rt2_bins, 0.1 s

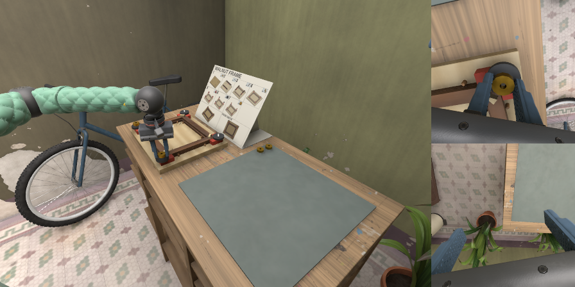R 677 -419 483, 0 0 -100, 0 100 0, 110. L 634 238 72, 0 0 -100, -76 65 0, 29. Base. Camera 284 -330 519, 64 55 -54, 64 -77 -3

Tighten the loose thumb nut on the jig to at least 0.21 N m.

0 128 128 128 128 128 128 0 128 128 128 128 128 87 255 128 128 128
